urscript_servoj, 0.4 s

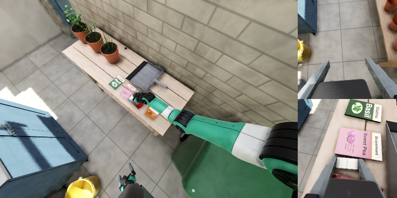R joints 3 25 50 10 -36 -16, 532 -198 837, 64 8 -77, 12 -99 0, 47. L joints 0 -24 97 0 -44 0, 238 200 773, 48 0 -88, 0 -100 0, 80. Torso joints 381. Base. Camera 236 -43 1592, 23 -28 -93, -77 -64 0
servoj([0.0450, 0.4353, 0.8751, 0.1819, -0.6265, -0.2752]) # right
rq_move(106) # right
servoj([0.0005, -0.4227, 1.6989, 0.0002, -0.7762, -0.0005]) # left
rq_move(0) # left
set_torso([0.381])
set_base([0.000, 0.000, 0.0000])

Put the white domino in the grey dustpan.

servoj([0.0463, 0.2257, 1.3971, 0.0720, -0.8655, -0.1164]) # right
rq_move(134) # right
